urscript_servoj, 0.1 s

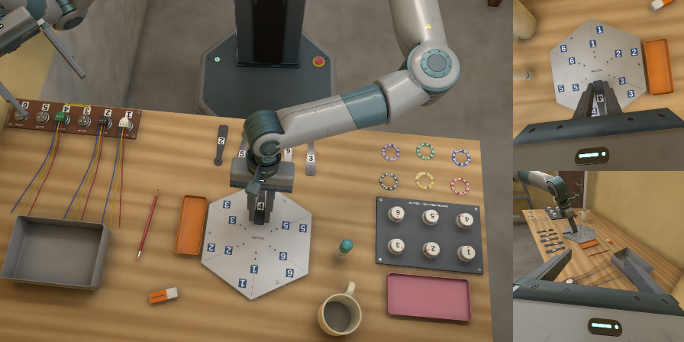R joints 13 43 39 117 95 -94 152, 521 -446 234, 66 63 -41, 71 -71 5, 128. L joints 83 13 -89 86 -116 82 70, 715 -13 38, 35 -3 -94, -7 -100 0, 23. Torso joints 632. Camera 1017 -7 1108, -36 -1 -93, -3 100 0
servoj([0.2337, 0.7577, 0.6862, 2.0480, 1.6523, -1.6476, 2.6587]) # right
rq_move(0) # right
servoj([1.4416, 0.2353, -1.5487, 1.5036, -2.0302, 1.4244, 1.2214]) # left
rq_move(208) # left
set_torso([0.632])

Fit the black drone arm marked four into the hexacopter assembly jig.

servoj([1.4366, 0.2342, -1.5539, 1.5057, -2.0406, 1.4209, 1.2267]) # left
rq_move(255) # left
